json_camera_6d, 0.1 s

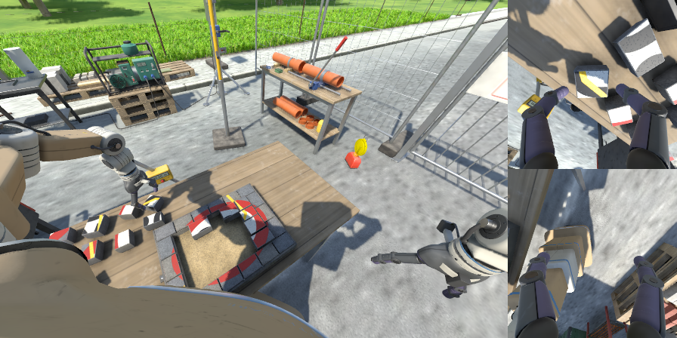R 380 258 411, 0 68 73, 88 35 -32, 126, tips 0 -74 146, 0 74 147. L -445 124 725, -1 68 73, -18 72 -67, 73, tips 0 45 146, 0 -45 147. Base. Camera 1483, 0 -68 -73
{"right": {"position": [0.380, 0.258, 0.411], "rotation": [0.474, -0.645, 0.600, 0.880, 0.347, -0.323], "gripper": 0.126, "thumb": [0.000, -0.074, 0.146], "index": [0.000, 0.074, 0.147]}, "left": {"position": [-0.445, 0.124, 0.725], "rotation": [0.984, 0.133, -0.116, -0.176, 0.719, -0.673], "gripper": 0.073, "thumb": [0.000, 0.045, 0.146], "index": [0.000, -0.045, 0.147]}, "base": [0.000, 0.000, 0.000]}

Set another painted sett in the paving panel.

{"right": {"position": [0.380, 0.258, 0.411], "rotation": [0.474, -0.645, 0.600, 0.881, 0.348, -0.322], "gripper": 0.126, "thumb": [0.000, -0.074, 0.146], "index": [0.000, 0.074, 0.147]}, "left": {"position": [-0.446, 0.137, 0.739], "rotation": [0.985, 0.130, -0.114, -0.172, 0.721, -0.671], "gripper": 0.060, "thumb": [0.000, 0.042, 0.146], "index": [0.000, -0.034, 0.147]}, "base": [0.000, 0.000, 0.000]}
